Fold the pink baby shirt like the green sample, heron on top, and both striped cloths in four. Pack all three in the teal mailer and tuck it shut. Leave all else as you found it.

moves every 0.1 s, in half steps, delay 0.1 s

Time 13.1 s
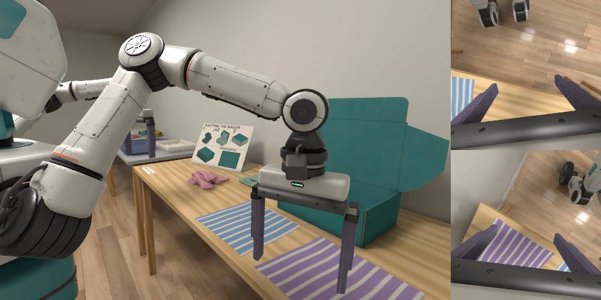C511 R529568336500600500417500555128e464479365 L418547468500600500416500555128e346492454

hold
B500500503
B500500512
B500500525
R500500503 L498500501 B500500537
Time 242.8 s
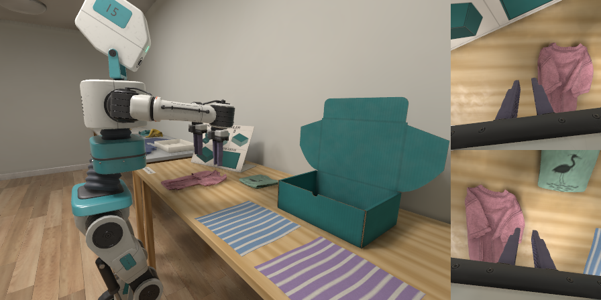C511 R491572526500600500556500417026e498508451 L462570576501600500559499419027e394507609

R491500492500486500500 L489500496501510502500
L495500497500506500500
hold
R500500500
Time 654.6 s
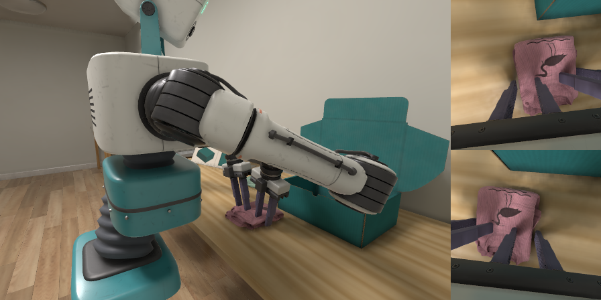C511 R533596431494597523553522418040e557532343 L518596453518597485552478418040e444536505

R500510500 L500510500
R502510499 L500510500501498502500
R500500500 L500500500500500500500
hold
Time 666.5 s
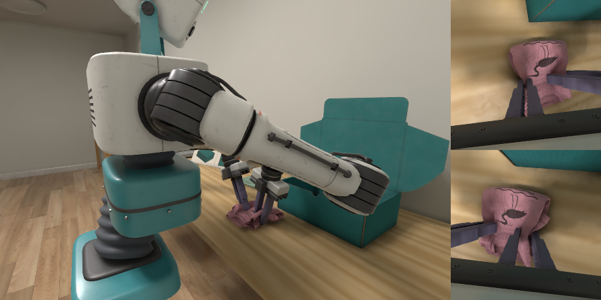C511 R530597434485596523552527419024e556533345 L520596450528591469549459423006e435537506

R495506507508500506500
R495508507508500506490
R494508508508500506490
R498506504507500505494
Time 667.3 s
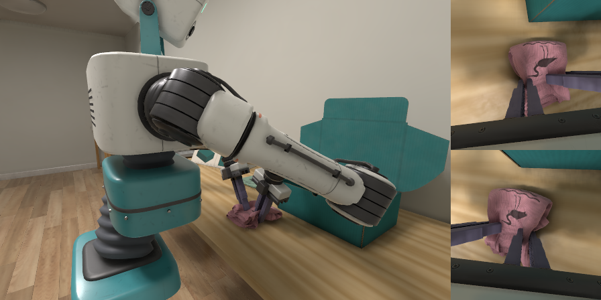C511 R529597436479593531550537422012e556535341 L520596450528591469549459423006e435537506

R500508500500500500494
R500508500497500500494
R500510500
R500510500
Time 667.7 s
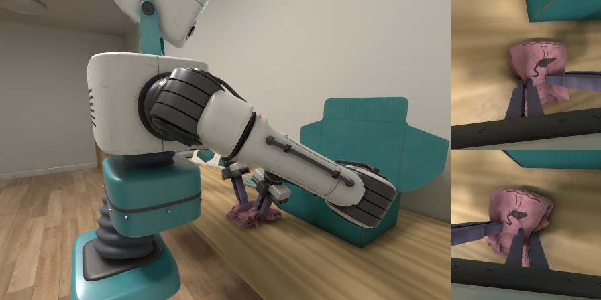C511 R528597436479593531551538422011e556535341 L520596450528591469549459423006e435537506

R500510500500500500500
hold
hold
R500506500 L500498500
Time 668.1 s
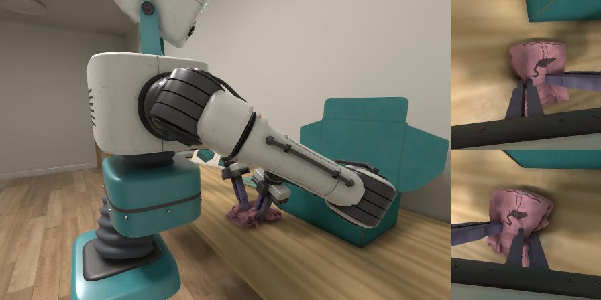C511 R528597436479592532551538423011e555536340 L520596450528591469549459423006e435537506

R500498500 L500492500501500502500
R500486500498500501500 L501482502
R501474502 L503474500501500502500
R503466500501500502500 L502470499
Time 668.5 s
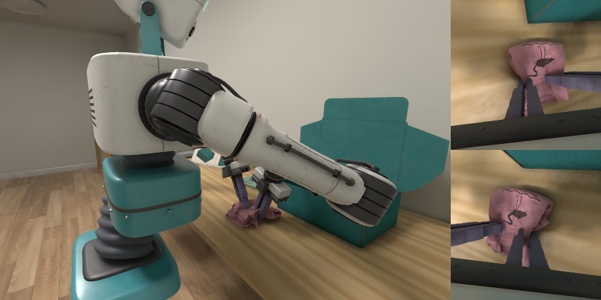C511 R528594436479593531550538422011e556534341 L520592450527592470549460423006e436536507

R503464500 L502468496
R502464499 L502468499
R503464500 L504468499502500499500
R504464499 L503468497
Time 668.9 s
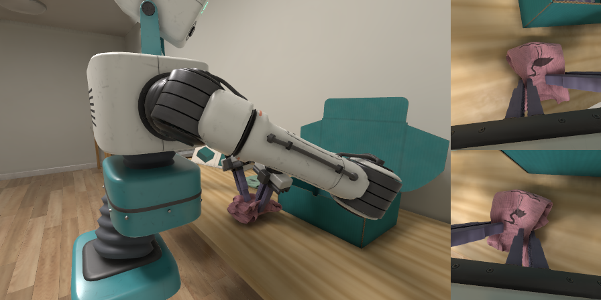C511 R529586436478592532550539423011e558531341 L521585450527592471549461422006e438534507

R505464496502500499500 L505464496
R505466496 L506464498
R505468496 L506466498502500499500
R504476499502502499500 L503474497
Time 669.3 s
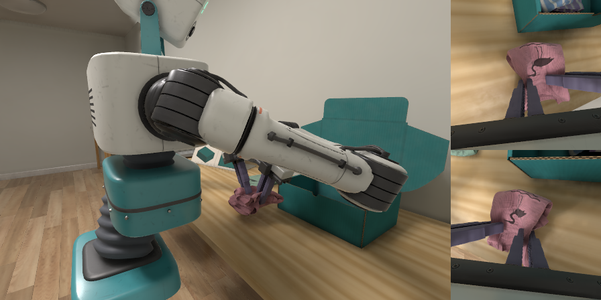C511 R530578435479592533550539423011e559528340 L522577449528592472549461422006e441531508

R504486499 L503484497
R502494499500500500500 L502492499
hold
hold
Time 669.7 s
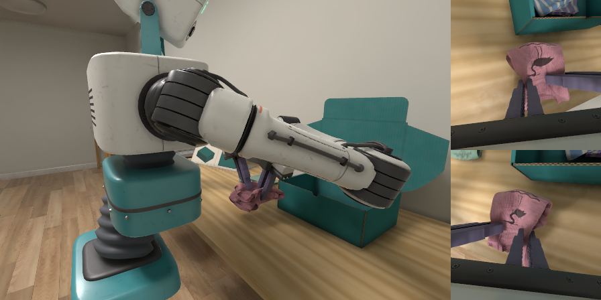C511 R530576435480592533550539423011e559527340 L522575449528592472549461422006e442530508

hold
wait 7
R504490499 L504492499
R510476500502500499500 L510478500
R522456498 L520460499502500499500
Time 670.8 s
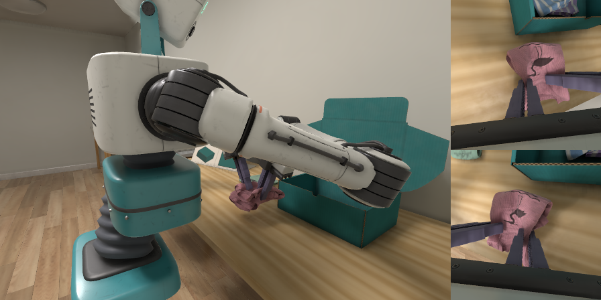C511 R531575435480592533550539423011e560526340 L523574449528592472549461422006e443530508

R532440497502500499500 L529446497502500496500
R536440497500500497500 L537444495502500496500
R539448497502502496500 L542452497
R544462497503502497500 L544464497502498499500
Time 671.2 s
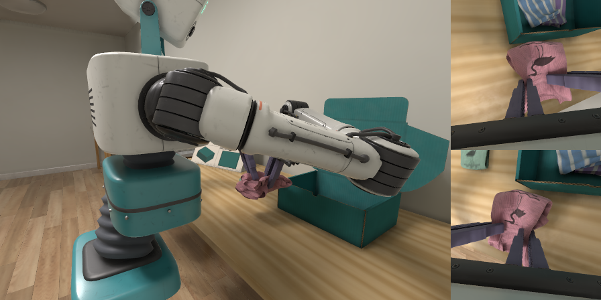C511 R538563434482592534551538423011e562519339 L530562448530591473548461422006e452525507

R549474496503500497500 L546474496502498496500
R552482497503500497500 L552484497502500496500
R557486497502502496500 L557488497502500496500
R564490497502502496500 L561490496502500496500
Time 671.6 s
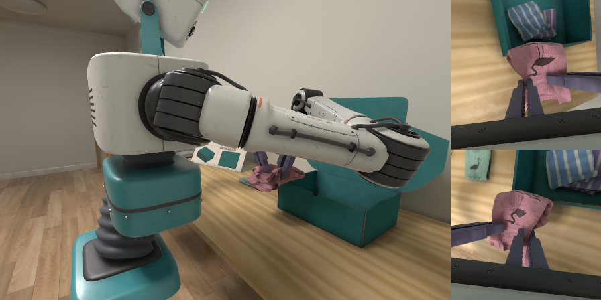C511 R547557433483592536551539424011e563517337 L539558447532591474548461421006e459523504

R567492497503500495500 L566492495503498495500
R568494498 L570494497503498495500
R571494499503502497500 L571494499
R570496500503502495500 L570496500502500496500
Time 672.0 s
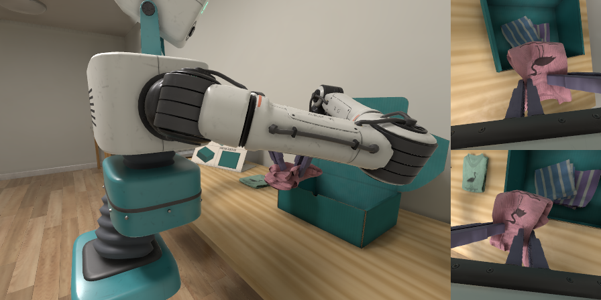C511 R564555432486592537552539424011e563515336 L555556446535591476547461421006e472520496

R568498501503502495500 L568496501503498495500
R569500506502502496500 L569500506503498495500
R572504509502502496500 L572504509
R573512510503500495500 L571512511502500496500
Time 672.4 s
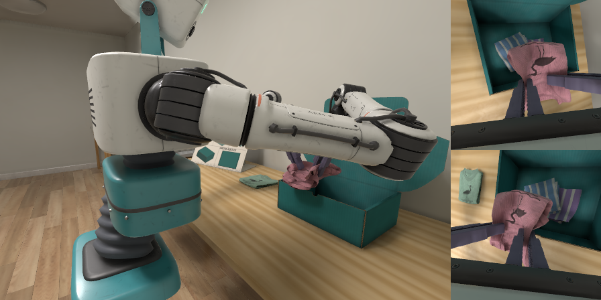C511 R579555433489591539552539424011e563513338 L571555447537590478547461421006e481516489

R571518511 L570516513503498495500
R559522512502502496500 L560522510
R544528510 L547528510502500496500
R529538507 L529538507
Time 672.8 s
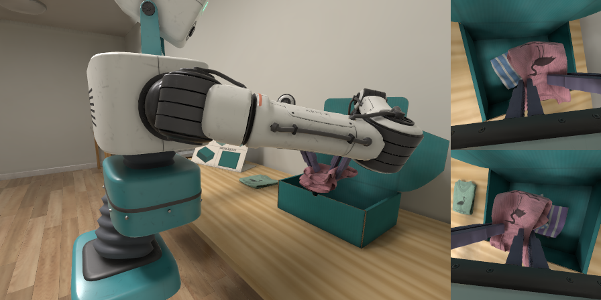C511 R592559434491591540553539424011e563513343 L584559448538590479547462420006e487515482

R517550505 L515550506
R510562502 L509562505
R508570504 L508570504
R511568507 L511568507
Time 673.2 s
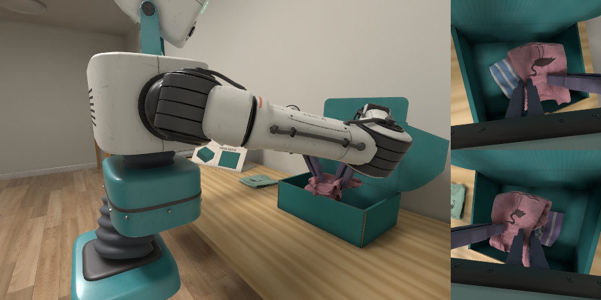C511 R597571436492591541553538424011e562518346 L589571450539590479546461420006e489520477

R513564510 L513564510
R517560512 L517560512
R521554514 L523554515
R520540512 L520538512
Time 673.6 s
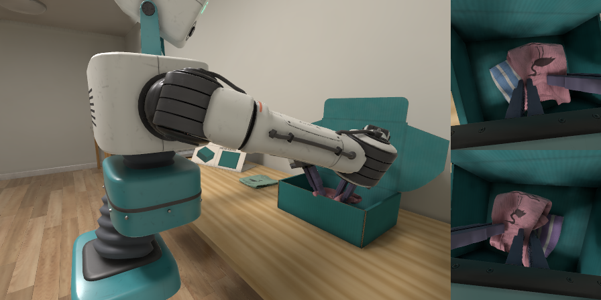C511 R601586438492591541553539424011e559522353 L592586452539590479546461420006e491523470

R513524510 L512522508
R507508505 L507508505
hold
L501500502
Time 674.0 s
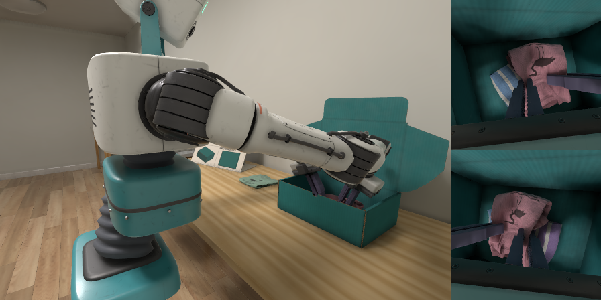C511 R603590439492591541553538424011e558523356 L595590453539590479546461420006e493522466

hold
hold
R502500496497500500510 L497498503503498503508
R507498489493500495540 L494498508508498506500
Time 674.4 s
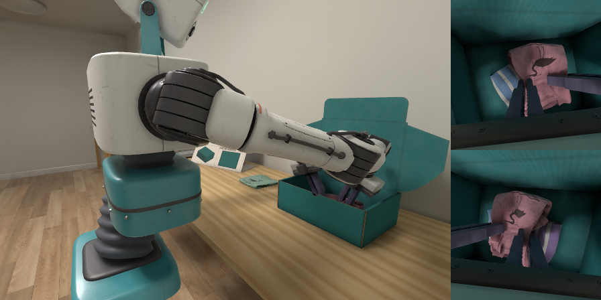C511 R603590439492591541553538424011e558523356 L595590454540590479546461420006e493522466

R513496481487500490500 L490496513514498511500
R520492471481502487500 L484492518519496513500
R522486467480502485500 L481486524520496512500
R517484468483502485500 L482480522519498508526
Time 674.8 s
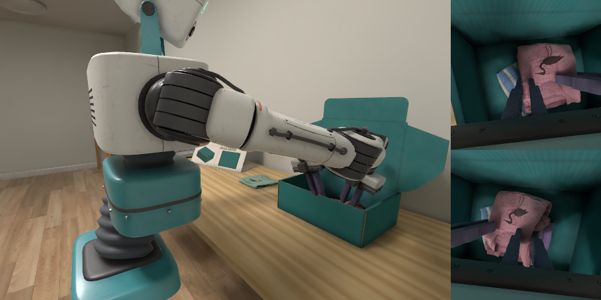C511 R606589434499595530555525420041e559519356 L592589457532594491551475418014e495518464

R514480473487502487500 L483478517514498507500
R509474480490502490500 L485474513509498505500
R505470483491502492500 L485470507507500505500
R501466486495500494500 L485468507505500503500
